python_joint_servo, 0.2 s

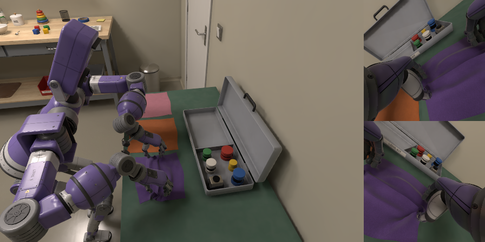R joints 125 95 -87 132 -114 62 -136, 449 -340 840, 0 0 -100, 100 0 0, 40, tips 15 19 124, 21 73 125, 4 75 125, -13 73 122. L joints 130 -4 -92 103 57 -98 105, 449 -158 840, 0 0 -100, -100 0 0, 38, tips 16 -21 124, 21 -73 125, 4 -75 125, -12 -75 122. Torso joints 262. Base. Camera 456 -856 1613, 13 76 -64, 99 -17 0
right.servo_j([2.178, 1.652, -1.523, 2.305, -1.987, 1.088, -2.381])
right.gripper.move(0.040)
right.move_thumb(0.015, 0.019, 0.124)
right.move_index(0.021, 0.073, 0.125)
right.move_middle(0.004, 0.075, 0.125)
right.move_ring(-0.013, 0.073, 0.122)
left.servo_j([2.262, -0.077, -1.598, 1.796, 1.003, -1.717, 1.840])
left.gripper.move(0.038)
left.move_thumb(0.016, -0.021, 0.124)
left.move_index(0.021, -0.073, 0.125)
left.move_middle(0.004, -0.075, 0.125)
left.move_ring(-0.012, -0.075, 0.122)
torso.move(0.262)
base.move(0.000, 0.000, 0.000)

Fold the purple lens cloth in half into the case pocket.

right.servo_j([2.174, 1.652, -1.525, 2.310, -1.994, 1.086, -2.374])
right.gripper.move(0.034)
right.move_thumb(0.016, 0.024, 0.123)
right.move_index(0.021, 0.071, 0.125)
right.move_middle(0.004, 0.072, 0.125)
left.servo_j([2.259, -0.080, -1.601, 1.796, 1.000, -1.718, 1.843])
left.gripper.move(0.028)
left.move_thumb(0.015, -0.026, 0.123)
left.move_index(0.021, -0.070, 0.125)
left.move_middle(0.004, -0.072, 0.125)
left.move_ring(-0.012, -0.073, 0.122)
